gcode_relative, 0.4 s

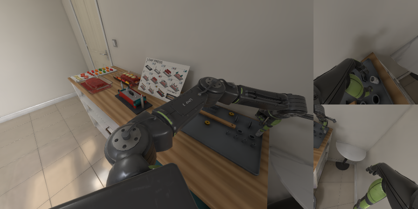R 282 -288 365, 0 0 -100, 100 0 0, 96, tips 15 -12 123, 21 106 124, 4 106 125, -13 107 122, -28 104 102. L 694 243 73, 0 1 -100, -87 -49 0, 36, tips 15 -21 124, 24 -72 125, 6 -72 126, -10 -41 66, -21 -39 59. Base. Head 71 37. Camera 51 80 497, 26 75 -60, 94 -33 0

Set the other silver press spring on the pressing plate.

T1 G91 G1 X-0.3 Y-0.3 Z0.0
T2 G91 G1 X6.0 Y-6.1 Z-0.9 A0.0 B0.0 C-0.3 S36.2
